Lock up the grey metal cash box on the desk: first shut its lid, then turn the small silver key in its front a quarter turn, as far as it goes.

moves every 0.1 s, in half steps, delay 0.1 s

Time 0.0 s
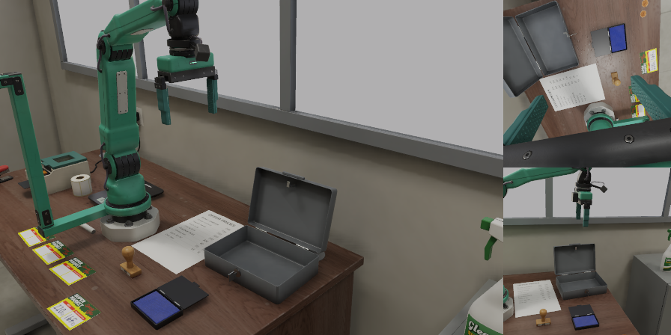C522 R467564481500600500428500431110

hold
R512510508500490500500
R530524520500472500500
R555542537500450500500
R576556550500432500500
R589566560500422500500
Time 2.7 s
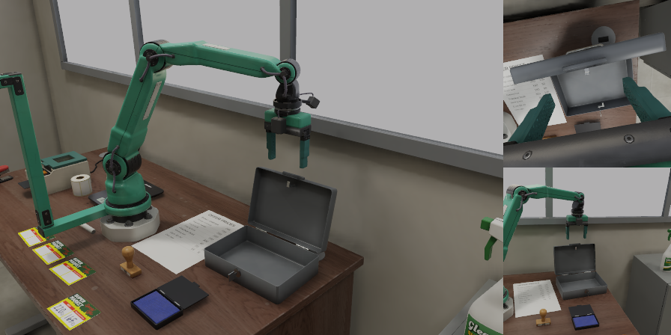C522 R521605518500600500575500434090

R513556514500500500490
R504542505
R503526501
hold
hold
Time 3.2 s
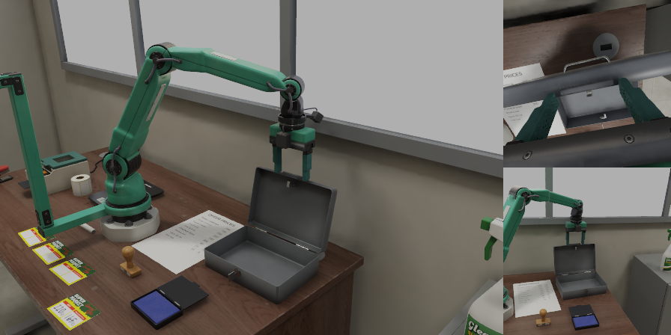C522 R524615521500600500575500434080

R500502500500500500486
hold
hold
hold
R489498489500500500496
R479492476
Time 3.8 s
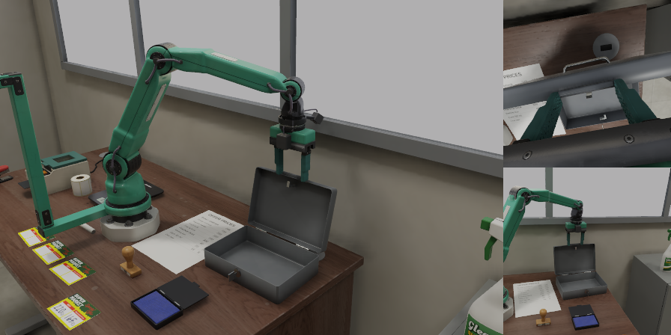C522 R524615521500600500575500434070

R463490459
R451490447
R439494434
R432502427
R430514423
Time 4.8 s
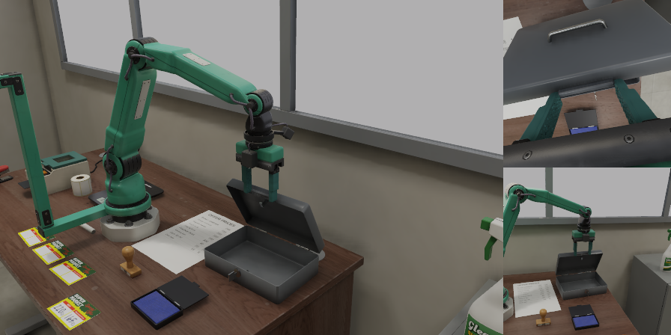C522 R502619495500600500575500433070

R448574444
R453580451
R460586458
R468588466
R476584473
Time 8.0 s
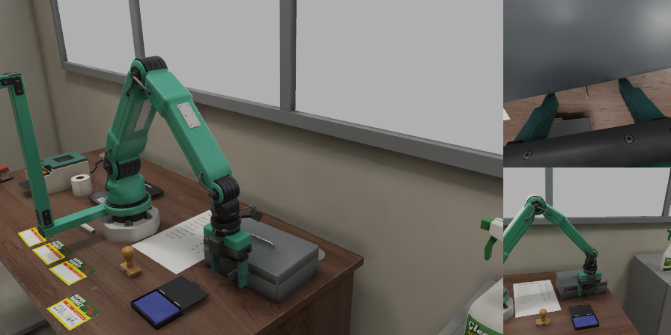C522 R483661475500600500575500433076

R500504500500500500460
R500502500500500500462
R500500500
hold
hold
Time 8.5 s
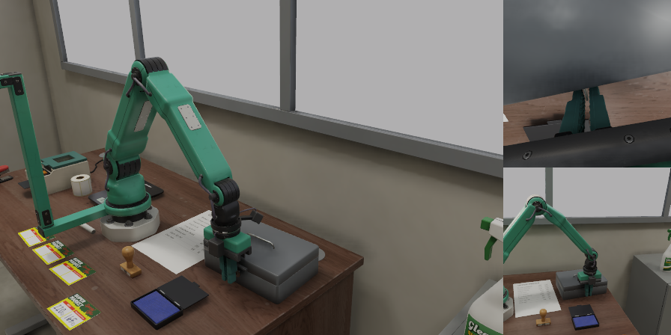C522 R483662475500600500575500433002

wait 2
R500500500492500491500
R502498499482500484500
R501498497476500475500
R501498497474500474496
R501498497474500474500
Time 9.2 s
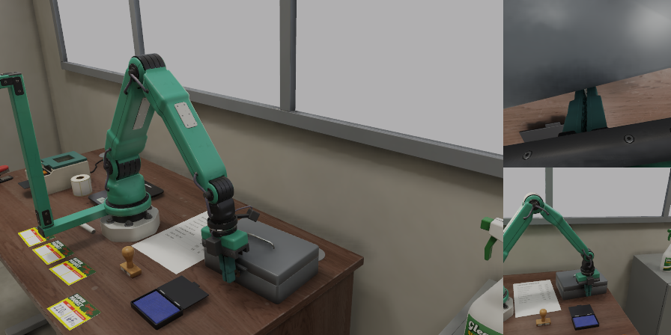C522 R483662475508599492574489434003

R501498497474500474504
R501498497474500474500
R499498498475500476510
R498494501482500484500
R495488504
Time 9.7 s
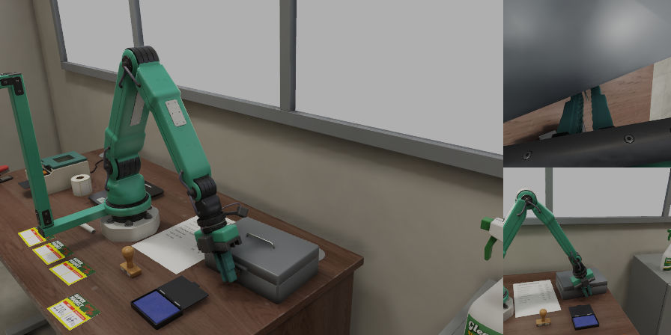C522 R484662474527592473569462439012

R492476508500500500500
R489468509508500508500
R492470508519500520500
R496480502531500532488
R500490500538500538500
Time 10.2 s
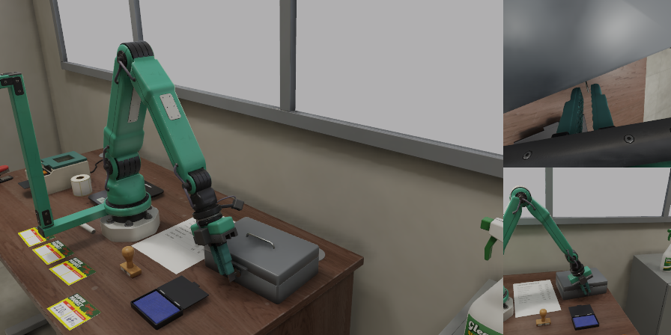C522 R482657476526593474569463438012

R502498499539500540500
R502504499531500532500
R500508500522500521500
R498512501512500512500
R496514502
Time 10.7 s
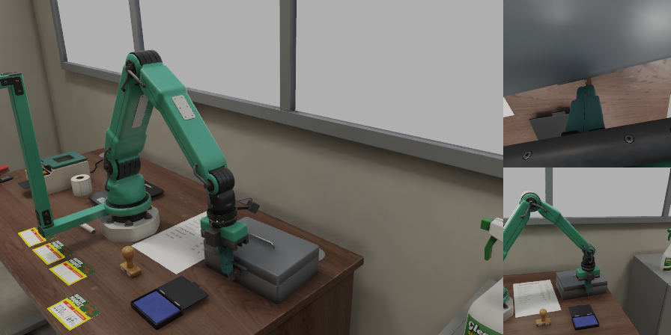C522 R482657476502600498575497434000

R493514505
R491514508
R491518508
R491524508
R493524505
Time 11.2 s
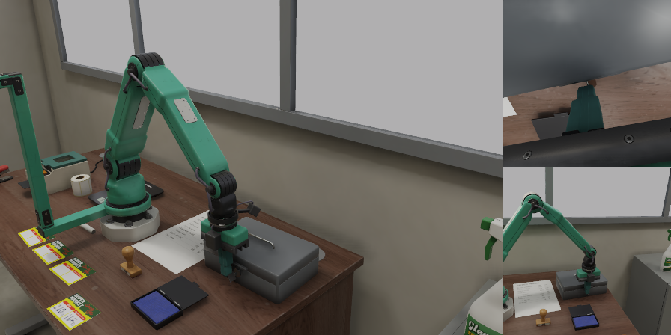C522 R482659476500600500575500433000

R497522503
hold
hold
hold
R499488498
R498464494499500498540
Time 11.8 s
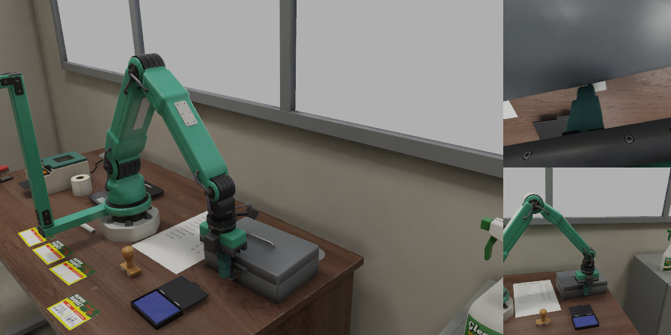C522 R481661477500600500575500434000

R491434489499500498540
R487412484500500500540
R479402476500500500540
R475402472500500500540
R476420473500500500540
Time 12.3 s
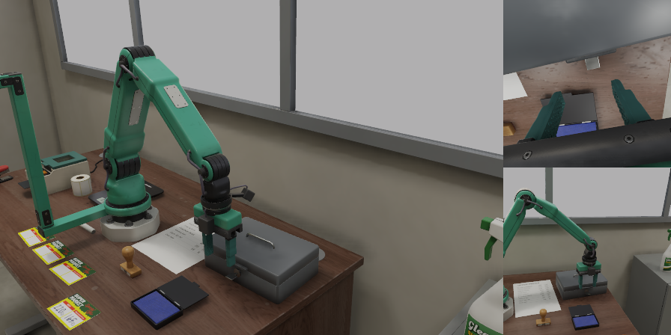C522 R478645474500600500575500434073

R480444478500500500528
R488470488
hold
hold
hold
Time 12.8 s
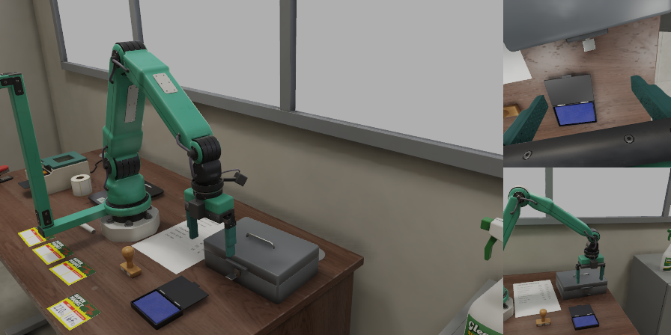C522 R475636471500600500575500434110

hold
R500500500
hold
hold
hold
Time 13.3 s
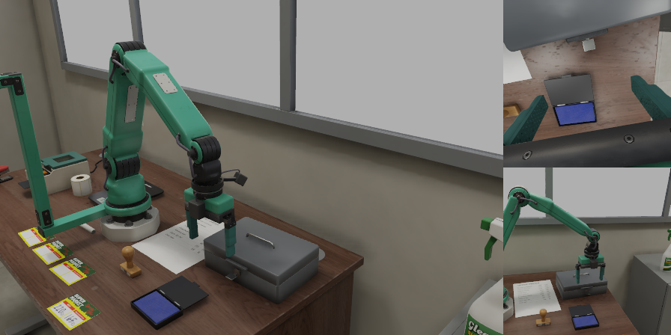C522 R475636471500600500575500434110

hold
hold
hold
hold
hold
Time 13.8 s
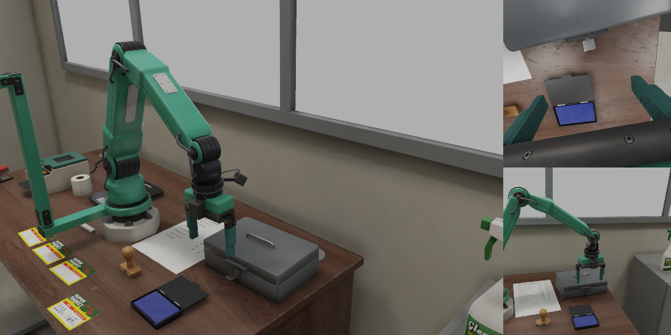C522 R475636471500600500575500434110

done
